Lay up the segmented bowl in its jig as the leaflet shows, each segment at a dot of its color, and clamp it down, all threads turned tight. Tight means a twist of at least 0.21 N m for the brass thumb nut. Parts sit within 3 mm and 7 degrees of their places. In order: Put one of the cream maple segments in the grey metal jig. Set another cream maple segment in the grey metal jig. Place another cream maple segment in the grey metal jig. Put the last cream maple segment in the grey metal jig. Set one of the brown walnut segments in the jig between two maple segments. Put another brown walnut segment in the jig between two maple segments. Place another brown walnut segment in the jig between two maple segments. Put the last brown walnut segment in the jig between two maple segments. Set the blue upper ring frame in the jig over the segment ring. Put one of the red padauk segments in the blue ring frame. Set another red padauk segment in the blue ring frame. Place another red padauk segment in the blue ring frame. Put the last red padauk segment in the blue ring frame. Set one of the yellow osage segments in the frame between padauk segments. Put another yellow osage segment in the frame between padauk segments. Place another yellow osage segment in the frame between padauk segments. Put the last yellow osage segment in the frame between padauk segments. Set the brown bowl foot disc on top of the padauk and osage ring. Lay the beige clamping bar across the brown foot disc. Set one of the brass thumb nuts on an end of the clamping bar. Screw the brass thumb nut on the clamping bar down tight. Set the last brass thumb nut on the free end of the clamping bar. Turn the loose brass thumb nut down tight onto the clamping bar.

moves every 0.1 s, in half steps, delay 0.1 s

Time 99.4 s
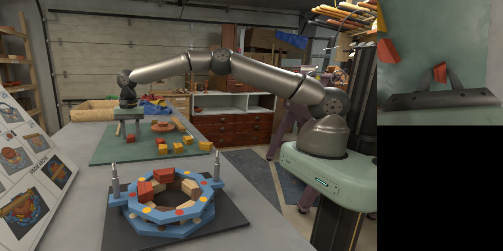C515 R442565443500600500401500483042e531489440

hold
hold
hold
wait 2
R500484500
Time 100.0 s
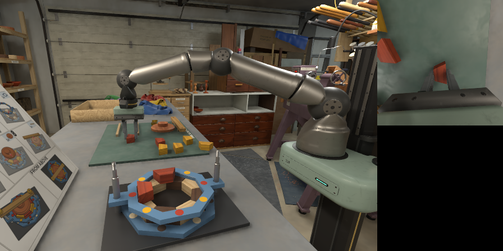C515 R442565443500600500401500483029e531489440

R504468494500506500500
R518462472500524500500
R533466449502546499500e526438490
R550468428502568499500
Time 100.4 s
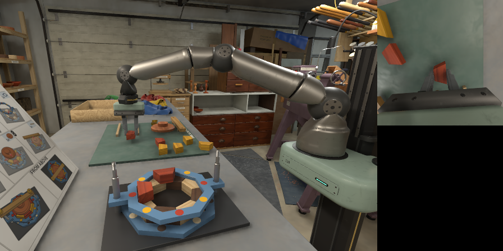C515 R444560440500600499400500491029e533484439

R558472412500582500500
R563474404500588500500
R563478404499588498500
R563480405499590498500
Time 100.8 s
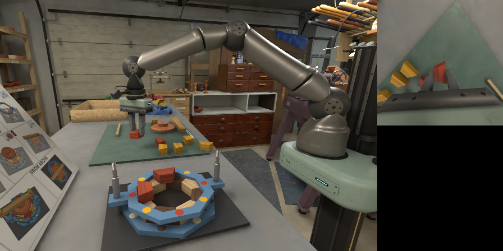C515 R456553422499600501412499548029e542466432

R563482405499590498500
R563484404500590500500
R563486404500590500500
R563486404500590500500
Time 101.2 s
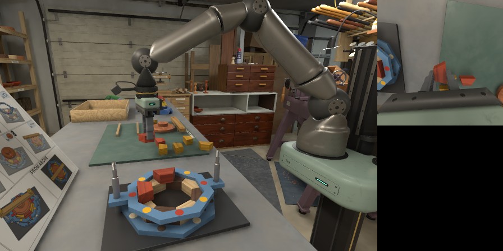C515 R470549401500600500463500593029e551453418

R563488405499590498500
R563492405499590498500
R563496404500590500500
R563500404500590500500
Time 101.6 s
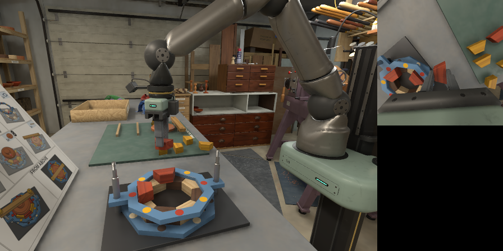C515 R484547379500600500530500595029e560446404

R563504405500588500500
R559512410500584500500
R554520419500576500500
R537526443500556500500e508504470
